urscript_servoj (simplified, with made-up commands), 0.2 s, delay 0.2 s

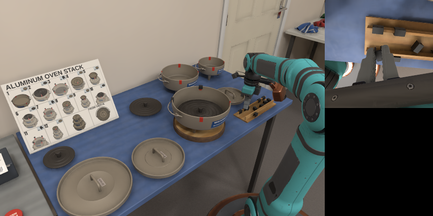R joints 63 -15 123 0 71 122, 251 -384 71, -1 0 -100, -10 -100 0, 12. Camera 154 708 762, 37 -74 -57, -90 -44 -1
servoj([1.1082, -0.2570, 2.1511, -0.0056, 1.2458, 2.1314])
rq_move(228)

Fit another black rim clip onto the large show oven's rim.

servoj([0.9313, -0.3593, 2.0421, 0.0014, 1.4580, 2.1382])
rq_move(255)
